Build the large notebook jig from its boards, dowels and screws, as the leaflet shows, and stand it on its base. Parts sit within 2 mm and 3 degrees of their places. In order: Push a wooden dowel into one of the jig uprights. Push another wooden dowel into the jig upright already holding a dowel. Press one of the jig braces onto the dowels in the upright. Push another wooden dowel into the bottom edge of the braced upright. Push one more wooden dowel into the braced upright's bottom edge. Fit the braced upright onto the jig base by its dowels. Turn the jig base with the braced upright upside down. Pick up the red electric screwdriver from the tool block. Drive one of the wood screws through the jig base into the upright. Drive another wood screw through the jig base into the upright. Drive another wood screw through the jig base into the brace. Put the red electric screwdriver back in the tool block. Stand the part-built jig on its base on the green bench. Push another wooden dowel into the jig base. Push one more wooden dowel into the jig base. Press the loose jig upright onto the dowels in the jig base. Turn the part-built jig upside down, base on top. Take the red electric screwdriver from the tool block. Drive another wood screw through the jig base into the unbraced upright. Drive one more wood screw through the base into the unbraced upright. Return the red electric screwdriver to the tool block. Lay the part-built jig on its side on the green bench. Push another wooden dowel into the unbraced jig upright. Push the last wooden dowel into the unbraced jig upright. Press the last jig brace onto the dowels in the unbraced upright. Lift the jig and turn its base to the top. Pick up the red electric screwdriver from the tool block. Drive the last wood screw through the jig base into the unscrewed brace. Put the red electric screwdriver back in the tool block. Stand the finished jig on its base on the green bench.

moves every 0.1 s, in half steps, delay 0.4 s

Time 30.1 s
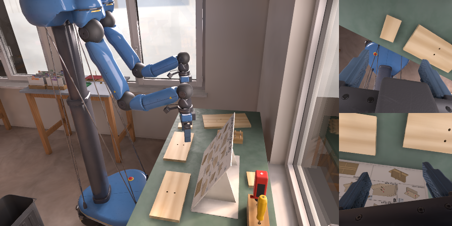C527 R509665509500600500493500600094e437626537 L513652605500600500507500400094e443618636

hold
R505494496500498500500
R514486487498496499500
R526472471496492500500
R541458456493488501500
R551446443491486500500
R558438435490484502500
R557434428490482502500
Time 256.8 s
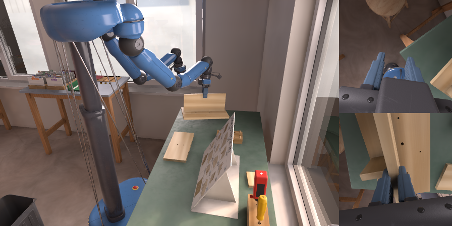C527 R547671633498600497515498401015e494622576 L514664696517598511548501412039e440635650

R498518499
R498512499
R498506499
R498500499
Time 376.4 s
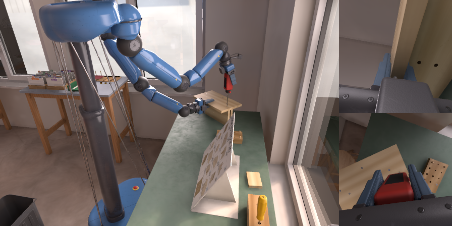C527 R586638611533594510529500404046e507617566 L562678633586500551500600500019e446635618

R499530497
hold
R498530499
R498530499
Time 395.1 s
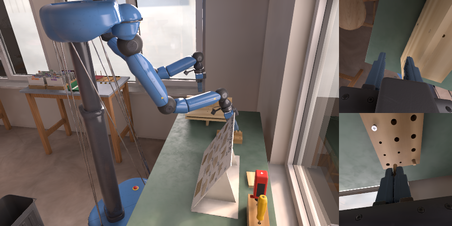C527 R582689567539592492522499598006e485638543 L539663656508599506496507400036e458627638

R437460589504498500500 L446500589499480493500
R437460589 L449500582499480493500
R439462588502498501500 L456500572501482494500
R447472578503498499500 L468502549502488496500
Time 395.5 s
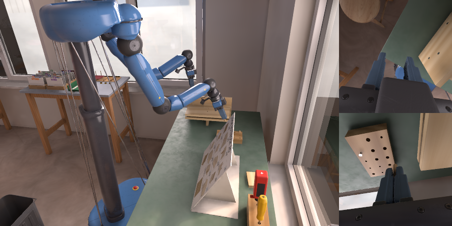C527 R568681587539592494521497598006e478640548 L526663676514599508513507401036e448633644

R455484567503498499500 L482500531501492498500
R468504544 L493498514501496498500
R483518525
R494520512502500501500
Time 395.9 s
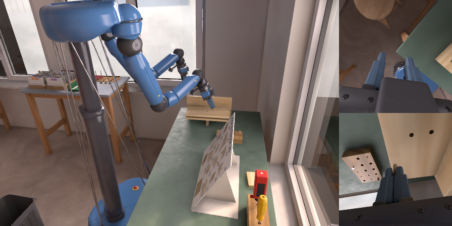C527 R554673606540591496520495598006e476639554 L516664692517598510526505404036e442635649

R498516504
hold
hold
hold
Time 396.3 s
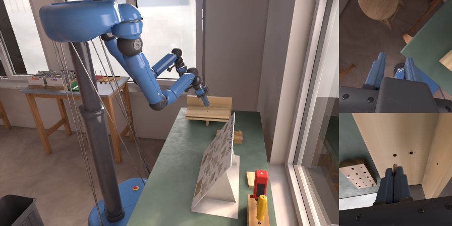C527 R550675613540592497519495598006e474638556 L516663694518598511528505404036e441635649

R500502500
R500506500
R500508500500498500500
R500510500
R500510500
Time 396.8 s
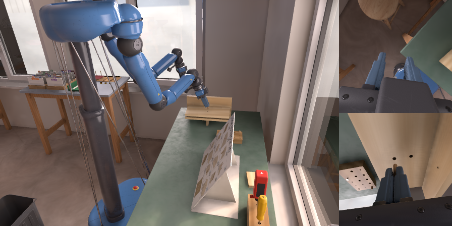C527 R550676613540592497519494598006e474639556 L516663693518598511528505404036e441635649

R499510502
R499510502
R500510500
R500510500
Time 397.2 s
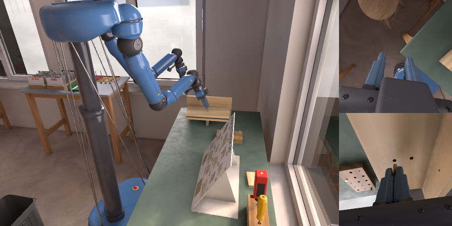C527 R550678613540592498518494598006e474639556 L516663693518598511528505404036e441635649

R500512500
R500510500
R500512500
R500516500
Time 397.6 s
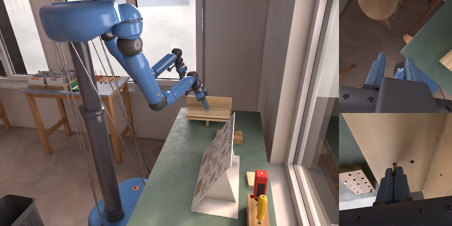C527 R550681614540592498518494598006e474639556 L516663693518598511528505404036e441635649

R500518500 L500502500
R500520500
R500522500
hold
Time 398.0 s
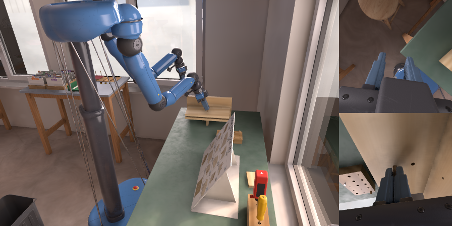C527 R550682614540591498518494598006e474639556 L515663693518598511528505404036e441635649

R500520500
hold
R504502502500500500500
R500502500499500502500
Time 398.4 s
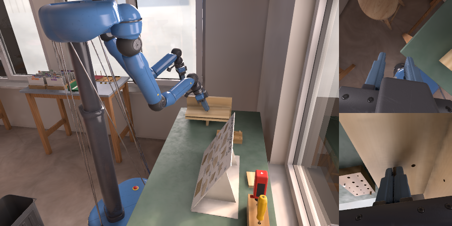C527 R550683614541591498519494598006e474639556 L515663693518598511528505404036e441635649

hold
hold
hold
hold
hold
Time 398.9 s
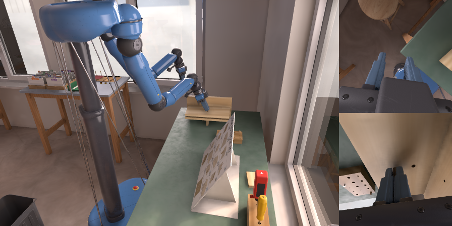C527 R550683614541591497519494598006e474639556 L515664693518598511528505404036e441635649

R498502499501500503500
R498502499501500503511
hold
hold
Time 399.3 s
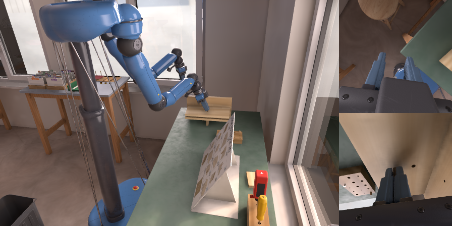C527 R550683614541591497519494598006e474639556 L515663693518598511528505404036e441635649

hold
hold
hold
R500492500
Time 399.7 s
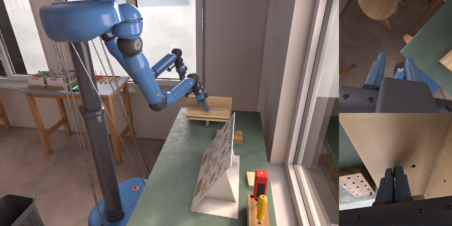C527 R550684614540592498519494598017e474639556 L515664693518598511528505404036e441635649

R500480500
R499464497
R501452494
R513450484
R528456472
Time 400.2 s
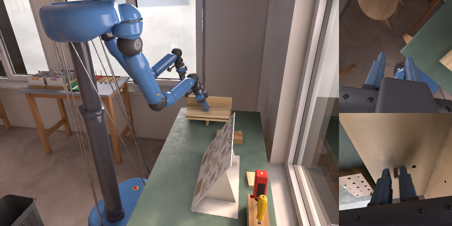C527 R550682614539592498519494598017e474639556 L515664693518598511528505404036e441635649

R549472453497502501500
R568486436
R578496426497502501500
R580504422496502500500
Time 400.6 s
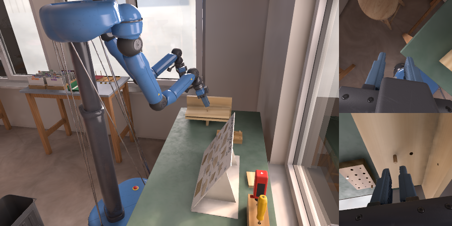C527 R552672611539592498519494598017e476638556 L515664693518598511528505404036e441635649

R578516426
R572534429498502499500
R566554437497504501500
R560568443
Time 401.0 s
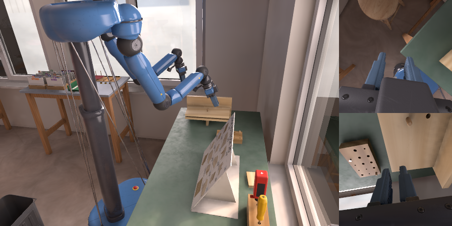C527 R567670597539592496520496598017e483636553 L515664693518598511528505404036e441635649

R554572447498502499500
R548566455
R534550468498500499500
R519530480498500499500
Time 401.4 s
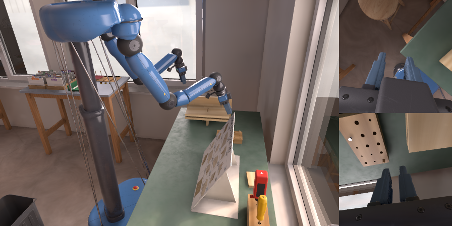C527 R583679582538592493522498598017e491634550 L515664693518598511528505404036e441635649

R507514490
hold
hold
hold
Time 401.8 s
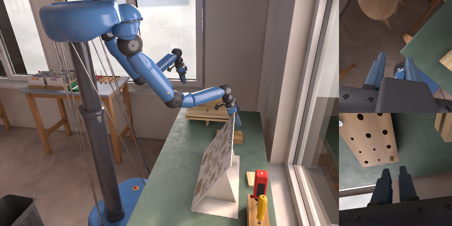C527 R593692573538592492523500597017e496631548 L516664693518598511528505404036e441635649

R499506502
R501514503
R500522500500502500500
R498526499
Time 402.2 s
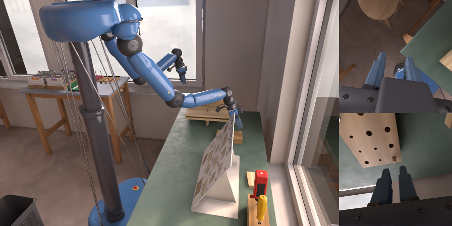C527 R593693572538592491523500597017e497631548 L515664693518598511528505404036e441635649

R497526501
R499524502
R500518500
R500510500
